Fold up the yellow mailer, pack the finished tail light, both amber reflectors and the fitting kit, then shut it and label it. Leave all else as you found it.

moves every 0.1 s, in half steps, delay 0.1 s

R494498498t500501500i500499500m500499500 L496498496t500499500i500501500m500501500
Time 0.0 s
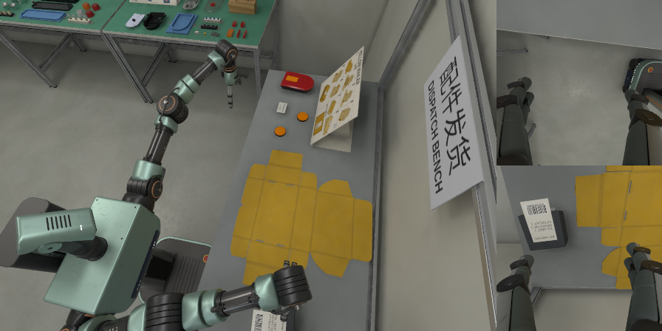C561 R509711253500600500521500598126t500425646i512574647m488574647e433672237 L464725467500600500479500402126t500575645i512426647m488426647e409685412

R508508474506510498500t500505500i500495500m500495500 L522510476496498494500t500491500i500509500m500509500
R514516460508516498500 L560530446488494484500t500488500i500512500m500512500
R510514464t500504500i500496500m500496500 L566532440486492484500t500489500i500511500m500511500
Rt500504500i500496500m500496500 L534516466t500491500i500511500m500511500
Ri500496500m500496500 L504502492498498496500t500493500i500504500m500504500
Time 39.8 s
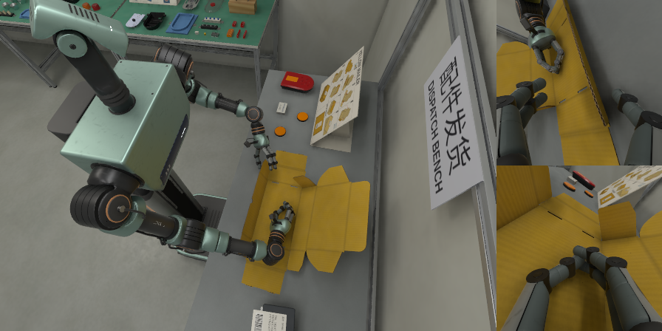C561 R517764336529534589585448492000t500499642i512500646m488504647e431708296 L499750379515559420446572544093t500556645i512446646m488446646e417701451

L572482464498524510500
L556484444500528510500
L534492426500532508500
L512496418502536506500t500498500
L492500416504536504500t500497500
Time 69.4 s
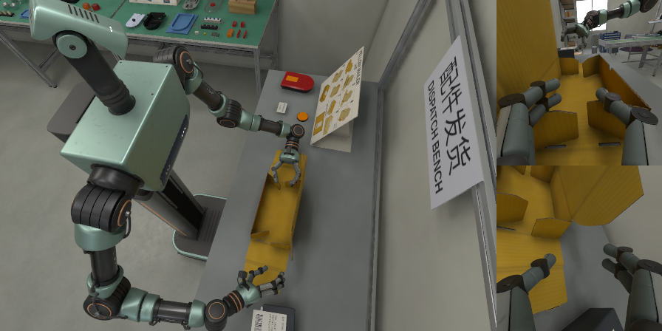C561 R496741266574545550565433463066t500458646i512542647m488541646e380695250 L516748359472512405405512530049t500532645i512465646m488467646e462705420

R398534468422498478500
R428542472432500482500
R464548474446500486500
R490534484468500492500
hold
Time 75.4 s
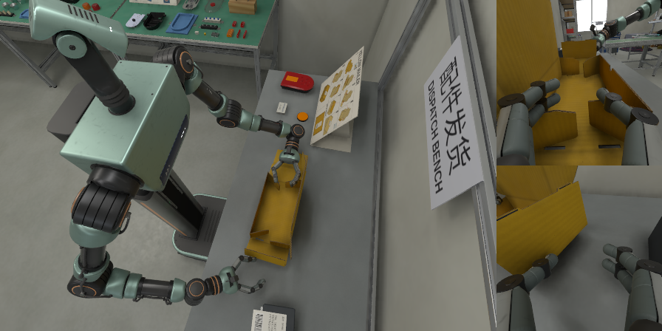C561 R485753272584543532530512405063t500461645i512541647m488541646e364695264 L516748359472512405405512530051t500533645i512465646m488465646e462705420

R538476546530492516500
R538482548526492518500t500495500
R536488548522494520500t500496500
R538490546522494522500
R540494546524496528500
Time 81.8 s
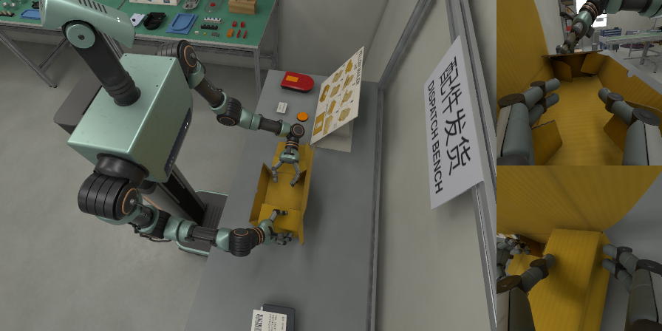C561 R515745311569561539508547412067t500457645i512541647m488541646e398712307 L516749359472515405405513530055t500536646i512465646m488463646e462707423

L502452514498500506500t500527500i500475500m500475500
L506452524498498506500t500522498i500478498m500478498
Rt500503501 L508458534500496508500m500486498
R500514506 L512468544500496508500t500507499m500493499
L512480550500496510500
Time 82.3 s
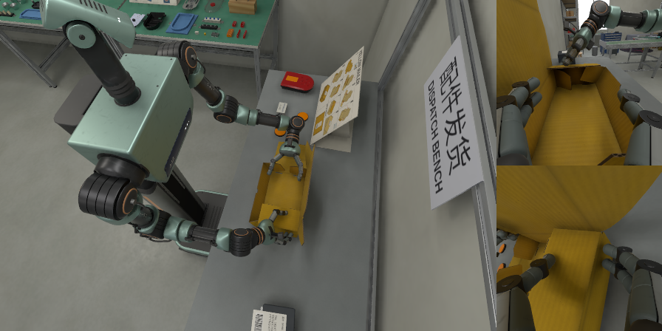C561 R515745311569561539509547412066t500457645i512541647m488541646e398712307 L517738363473514405405509528113t500566646i512435647m488436647e458707429

L514488554500498510500t500502500
R502514504t500502501 L514494554500498510500
L516496554500496508500t500499500
L514500554500496506500
L512500548500498506500
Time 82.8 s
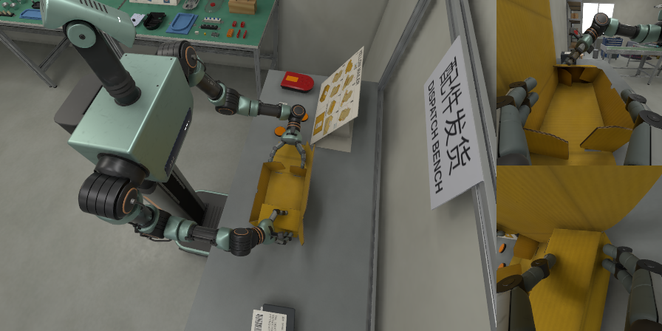C561 R515745311568561539509547412066t500458645i512541647m488541646e398712307 L520735377475512404403501526119t500569646i512433646m488433647e459705437

L508500526
L504500508
R500514502
hold
L502500496
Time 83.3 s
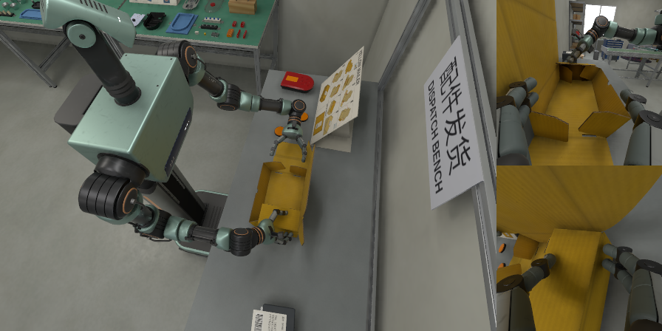C561 R515745311569562539509546412066t500458646i512541647m488541646e398712307 L522735383475511404403499525118t500568646i512433646m488433647e461703441

L504500488
L510500478
L514500476
L516498476
L518498480
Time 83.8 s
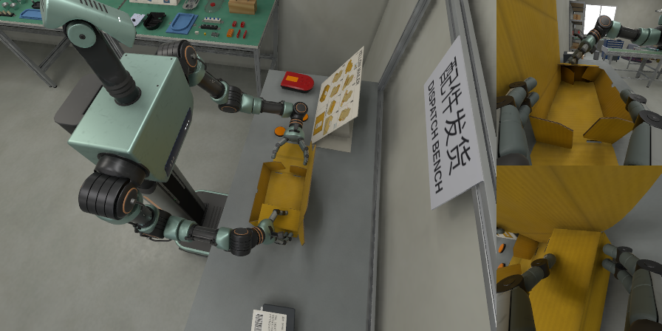C561 R515745311569562539508546412066t500458646i512541647m488541646e398712307 L524735379475511404403499525118t500568646i512433646m488434647e463704438

L522500482i500499500
L526500486m500497499
R500512502 L524500488
L514500494
R498504500496500500500 Lm500499500
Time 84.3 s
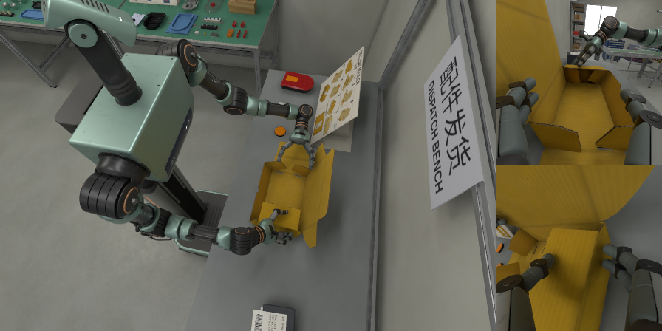C561 R515746312568563538508546411068t500456646i512541647m488541646e398712308 L529735375475511404403499525119t500568646i512432646m488433647e468702433

R496502498
Rt500505499 Lm500501500
Lm500501500
hold
L496496498
L496496496
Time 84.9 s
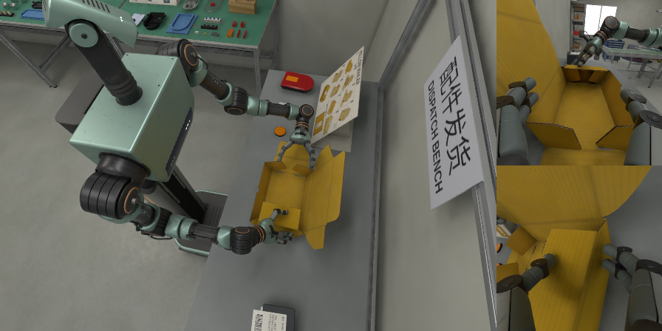C561 R515746312568563538508545411066t500457646i512541647m488541646e398712309 L529735375475511404403499525119t500568646i512432646m488433647e469702433

hold
Rt500505500
hold
Lt500501500m500499500
L494502502500500498500t500507500i500494500m500493500
L488510508
L482520512500502496500
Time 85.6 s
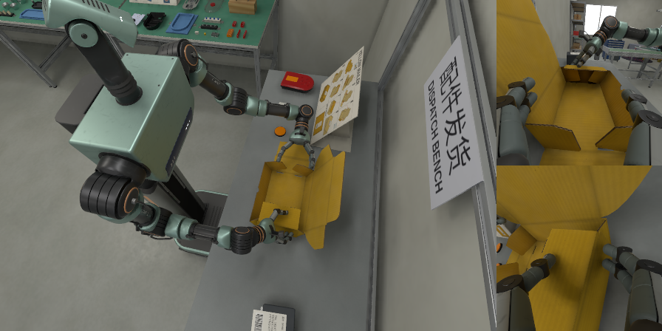C561 R515746312568563538508545411066t500458646i512541647m488541646e398712309 L529735375475511404403499525126t500572646i512429646m488428647e468702433

L482524510500502496500
L484526506
L488526502
L488522502502500504500
Rt500505499 L486514504502500510500
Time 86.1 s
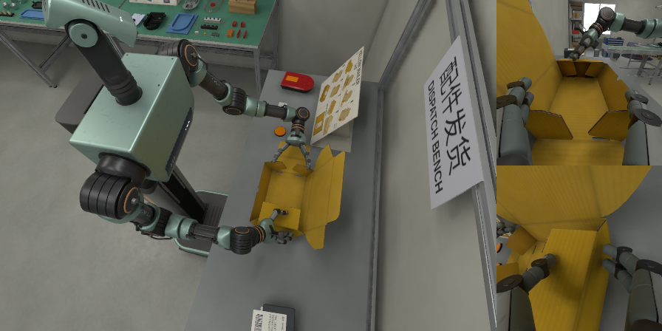C561 R515746312568563538508545411066t500458646i512541647m488541646e398712309 L525742377475512404403501525126t500575646i512426646m488426647e467703434

L486514504502500506500
L488514502500500496500
Rt500504500 L492514502500500492500
L494510500
Rt500503500 Lm500502501
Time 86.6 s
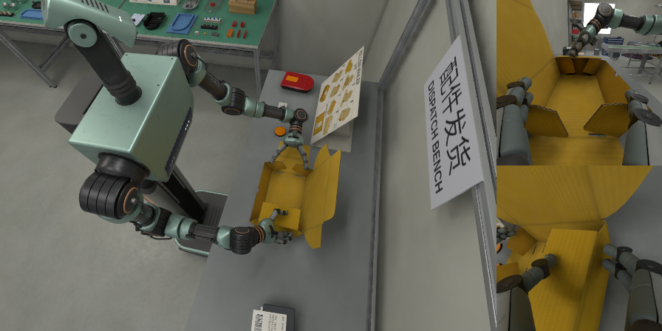C561 R515746312568563538508545411065t500459645i512541647m488541646e398712309 L523745378475512404403503525126t500575646i512426646m488425646e466703434

hold
hold
Rt500503500 Lt500499500i500501500m500503501
R498500498 L496506498t500490500i500510500m500511500
L496506494500500502500t500488500i500513500m500513500
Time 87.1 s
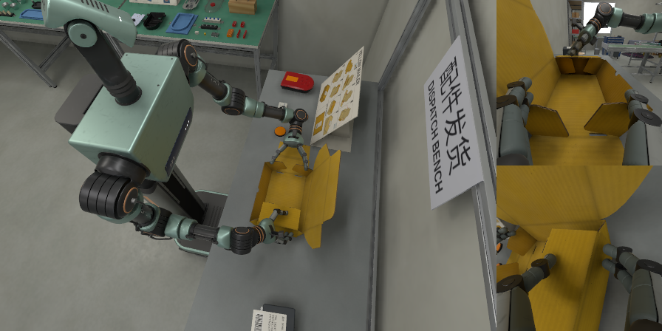C561 R515746312568563538508545411065t500459645i512541647m488541646e398712309 L523745378475512404403503525126t500575646i512427646m488426647e466703434

R498498496 L496506492500502500500t500489500i500512500m500512500
R498496496t500502500 L498506492t500491500i500511500m500512500
R498494496 L498506492500500500500t500493500i500512500m500513500
R498496496t500500501 L498506492500500498500t500494500i500512500m500513500
L496506492500500498500t500494500i500511500m500513501
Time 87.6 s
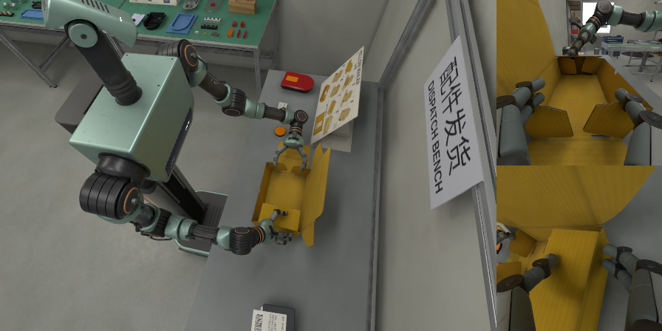C561 R515745311568563537508545411063t500460645i512541647m488541646e398712308 L523745376475512404404505526097t500559646i512447647m488444646e467703433

Rt500499500 L496506492500500498500t500493500i500512500m500513501
Rt500499500 L496508492500500498500t500493500i500512500m500513501
Rt500498500 L496508492500500496500t500492500i500505500m500512500
Rt500498500 L494508492500500496500t500492500i500505500m500510500
L494508494498500496500t500491500i500504500m500505500
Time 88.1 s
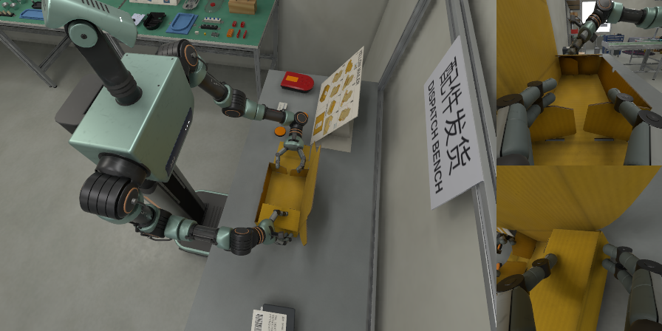C561 R515745311568563537508545411064t500459646i512541647m488541646e398712308 L523746374475512404404508526072t500549646i512461647m488459647e467703431

Rt500498500 L494508494498502496500t500491500m500504500
L496508492500502496500t500501500i500501500m500501500
L494508490500500496500t500494499i500508499m500510499
L494510492500500496500t500485497i500514497m500516497
L494512492t500482496i500515497m500517497
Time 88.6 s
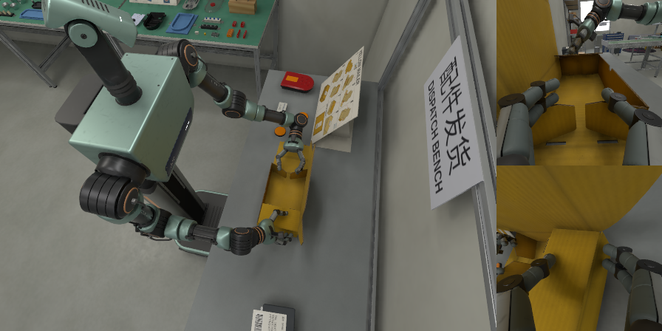C561 R515745311568563537508545411066t500458646i512541647m488541646e398712308 L522747372475512404404512526056t500539646i512467646m488464647e467703430

L494512492t500487498i500507499m500511499
L492514492500500502500t500496500i500498501m500504500
L490516496t500503502i500493502m500500501
Rt500500499 Lt500506501i500492501m500499500
Lt500508501i500494501
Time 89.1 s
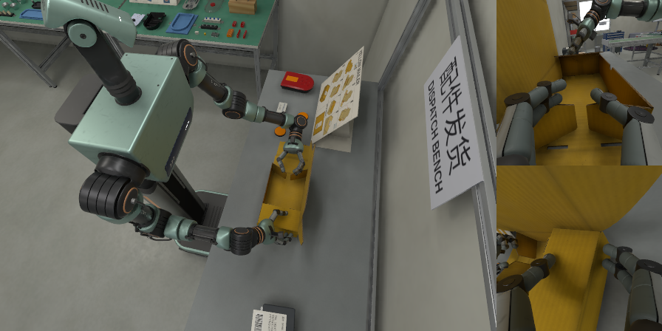C561 R514745311568563537508545411066t500457646i512541647m488541646e398712308 L522748371475511404405515526038t500525644i512473646m488467646e467703429

Lt500508501i500495500m500501500
Lt500508501m500500501
Rt500501500 L492514502i500497500m500499500
Lt500508501
Rt500502501
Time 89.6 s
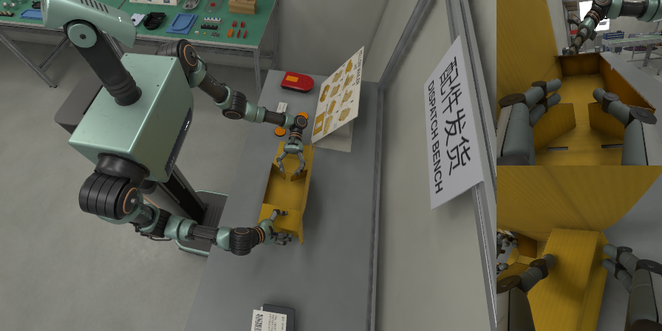C561 R515745311568563537508545411067t500457645i512541647m488541646e398712308 L523748370475511404405514526045t500528644i512467646m488465647e467703429

hold
R498498500 Li500499500
R498498500 Lt500507501
R498498500t500502500
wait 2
R502510504498500498500t500505500i500495500m500495500
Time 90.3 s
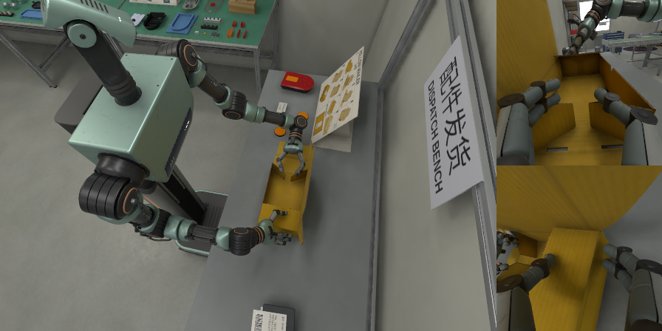C561 R514745311568563537508545411066t500458646i512541647m488541646e397712308 L522748370475511404405514526048t500530644i512466646m488465646e467703429

R504520508494500496500
R506526508492500496500t500505500i500495500m500495500
R508526504492500494500t500501499i500499499m500499500
R508526500492498492500t500505499i500496499m500496500
R510526496492498490500 Lm500500501
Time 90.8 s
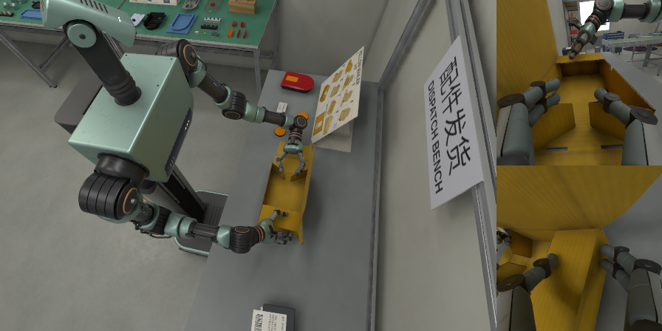C561 R515749311570562535509540409059t500461646i512537647m488538646e397712310 L522748370475511404405514526048t500530644i512466646m488465646e467703429

R512524496492498488500t500506500i500496500m500495500 Li500499501
R512524496492496486500t500506500i500496500m500495500
R512524496492496486500t500506500i500496500m500495500
R512522496494496486500i500495500m500495500
R510514500496498492500t500505499i500495500m500495499
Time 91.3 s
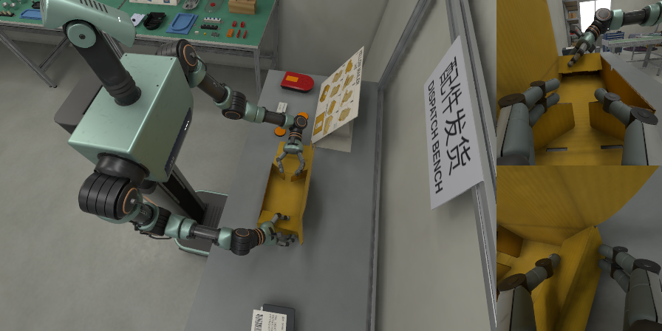C561 R518755310576557533516533407051t500465645i512534646m488534646e397712309 L522747370475511404405514526049t500530644i512464647m488464647e467703429

Rt500506499i500494500m500494499
R502502504t500505500i500496500m500496500
R502502504t500502500i500497500m500497500
Ri500498500m500498500
Rt500509500i500495500m500497500
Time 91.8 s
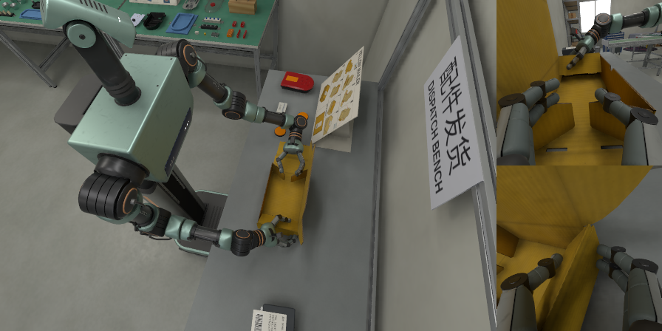C561 R519757309578554532517530406046t500468645i512532646m488531646e397712309 L522747370475511404405514526050t500531644i512465647m488464647e467703429

Rt500510502i500491501m500495501
Rm500494501
Ri500491501m500492501
Ri500488499m500491500
Ri500487498m500491499
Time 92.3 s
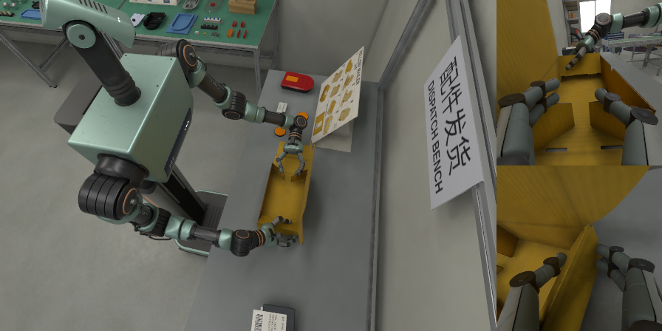C561 R518757309578554532517530406039t500474648i512530648m488530647e397712309 L522747370475511404405514526050t500531644i512465647m488463647e467703429

Ri500487497m500492498
hold
hold
hold
Rt500514498i500500499m500502499
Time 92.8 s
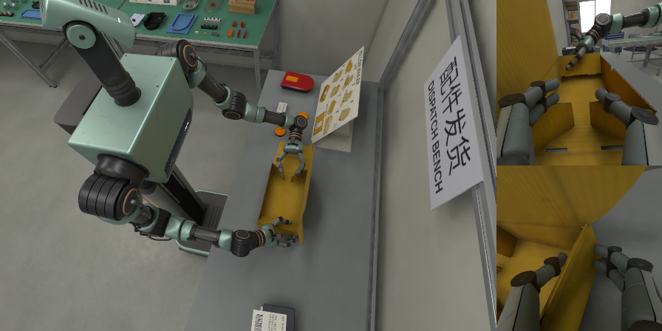C561 R519757309578555531517530406036t500475648i512528647m488528647e397712309 L522747370475511404405514527050t500531645i512465647m488463647e467703429

Rt500520494i500500498m500504499
Rt500519494m500504498
Ri500496498
Ri500491498m500499499
Ri500488499m500495501
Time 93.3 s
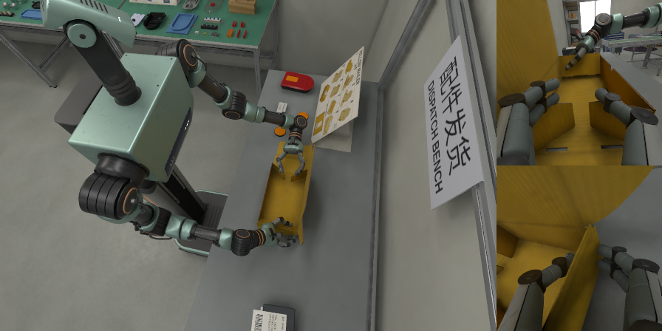C561 R519757310578554532517530406028t500488645i512533646m488533645e397712309 L522747370475511404405514526050t500531645i512465647m488464647e467703429

Ri500490501m500493502
hold
Ri500494501m500496501
Ri500491500m500494500
Ri500488499m500493498
Ri500487499m500491498
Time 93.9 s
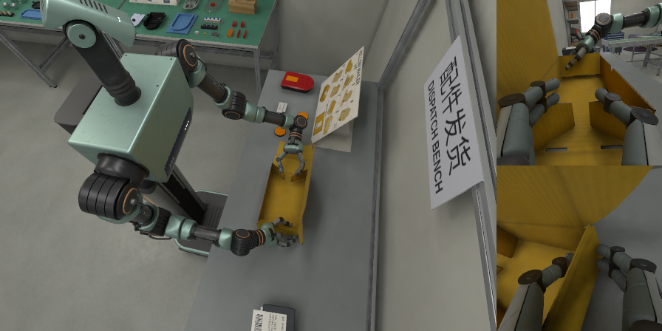C561 R519757310578555531517530406027t500487645i512531647m488532647e397712309 L522747370475511404405514526050t500531645i512465647m488464647e467703429

R502502504i500486498m500489497
R500510506i500485497m500489497
R498520506
R496528508
R494536510502498502500
